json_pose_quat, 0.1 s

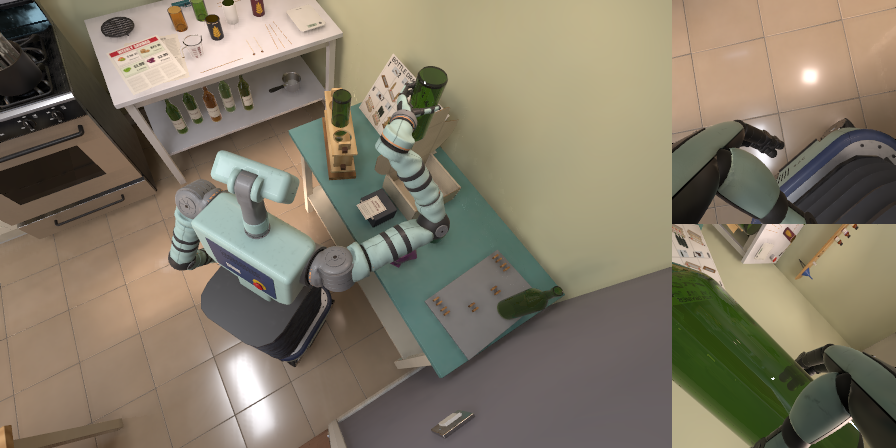R 522 -223 1426, 88 -47 -4, 47 88 0, 69, tips 11 -5 104, 19 76 105, 4 76 105. L 33 268 468, 15 -77 -62, -1 -63 78, 81, tips 13 10 103, 18 -89 104, 3 -90 105. Base. Camera -186 -341 2036, 39 19 -90, 51 -86 4
{"right": {"position": [0.522, -0.223, 1.426], "rotation": [0.672, 0.176, 0.699, -0.168], "gripper": 0.069, "thumb": [0.011, -0.005, 0.104], "index": [0.019, 0.076, 0.105], "middle": [0.004, 0.076, 0.105]}, "left": {"position": [0.033, 0.268, 0.468], "rotation": [0.431, 0.899, 0.027, 0.068], "gripper": 0.081, "thumb": [0.013, 0.010, 0.103], "index": [0.018, -0.089, 0.104], "middle": [0.003, -0.090, 0.105]}, "base": [0.000, 0.000, 0.000]}

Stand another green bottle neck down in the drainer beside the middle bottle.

{"right": {"position": [0.543, -0.169, 1.415], "rotation": [0.682, 0.156, 0.702, -0.133], "gripper": 0.054, "thumb": [0.011, 0.027, 0.105], "index": [0.017, 0.047, 0.101], "middle": [0.003, 0.061, 0.103]}, "left": {"rotation": [0.432, 0.899, 0.027, 0.069], "middle": [0.003, -0.089, 0.105]}}
